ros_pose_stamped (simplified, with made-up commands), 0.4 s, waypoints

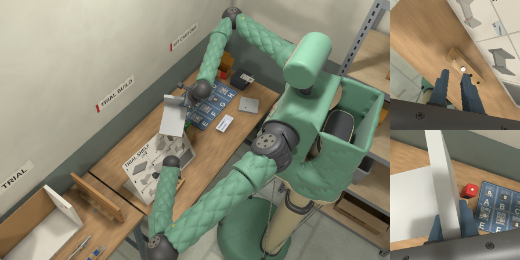R 609 11 1227, 55 -5 -84, 32 -91 26, 16. L 490 316 957, 0 -2 -100, 50 -87 2, 20. Base. Camera 39 1030 2596, 25 -53 -81, -88 -47 4
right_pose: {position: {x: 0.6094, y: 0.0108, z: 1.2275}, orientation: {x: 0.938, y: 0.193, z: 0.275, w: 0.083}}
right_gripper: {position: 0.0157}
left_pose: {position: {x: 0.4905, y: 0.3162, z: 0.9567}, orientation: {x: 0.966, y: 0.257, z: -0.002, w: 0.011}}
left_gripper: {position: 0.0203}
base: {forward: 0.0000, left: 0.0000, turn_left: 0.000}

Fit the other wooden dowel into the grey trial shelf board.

right_pose: {position: {x: 0.6083, y: 0.0114, z: 1.2293}, orientation: {x: 0.938, y: 0.192, z: 0.277, w: 0.081}}
right_gripper: {position: 0.0000}
left_pose: {position: {x: 0.4903, y: 0.3168, z: 0.8830}, orientation: {x: 0.966, y: 0.260, z: -0.001, w: 0.001}}
